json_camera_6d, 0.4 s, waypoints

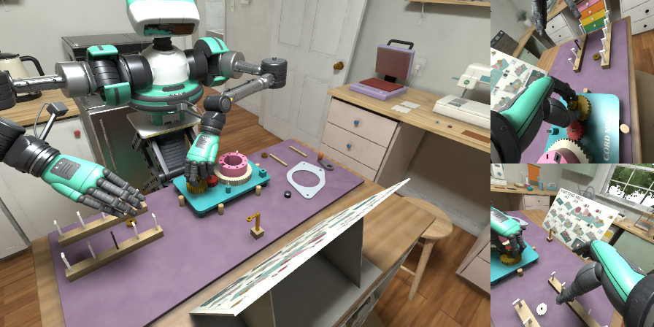R -269 68 550, 32 57 75, 88 11 -46, 96, tips 15 -12 123, 21 104 125, 4 106 126, -13 106 122, -27 101 104. L -140 44 744, -9 82 56, 29 -52 80, 17, tips 15 -32 124, 24 -64 125, 6 -63 125, -10 -43 56, -22 -42 51. Base. Camera 558, 4 -82 -57
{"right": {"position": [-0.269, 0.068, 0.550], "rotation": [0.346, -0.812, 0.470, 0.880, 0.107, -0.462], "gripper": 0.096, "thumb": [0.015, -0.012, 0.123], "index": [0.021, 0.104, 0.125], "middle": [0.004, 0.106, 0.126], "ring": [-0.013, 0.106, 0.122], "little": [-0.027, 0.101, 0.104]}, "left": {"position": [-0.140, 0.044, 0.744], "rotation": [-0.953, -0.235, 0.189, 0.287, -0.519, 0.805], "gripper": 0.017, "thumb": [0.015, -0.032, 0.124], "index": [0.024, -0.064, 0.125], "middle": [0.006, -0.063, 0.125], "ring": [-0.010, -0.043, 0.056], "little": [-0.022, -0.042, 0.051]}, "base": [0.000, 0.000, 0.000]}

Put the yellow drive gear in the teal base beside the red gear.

{"right": {"position": [-0.269, 0.068, 0.549], "rotation": [0.345, -0.812, 0.470, 0.880, 0.107, -0.462], "gripper": 0.096, "thumb": [0.015, -0.012, 0.124], "index": [0.021, 0.105, 0.125], "middle": [0.004, 0.105, 0.126], "ring": [-0.013, 0.106, 0.122], "little": [-0.028, 0.104, 0.102]}, "left": {"position": [-0.141, 0.049, 0.748], "rotation": [-0.953, -0.236, 0.189, 0.287, -0.519, 0.805], "gripper": 0.002, "thumb": [0.018, -0.049, 0.118], "index": [0.022, -0.052, 0.121], "middle": [0.005, -0.057, 0.123], "ring": [-0.010, -0.043, 0.056], "little": [-0.021, -0.042, 0.051]}, "base": [0.000, 0.000, 0.000]}
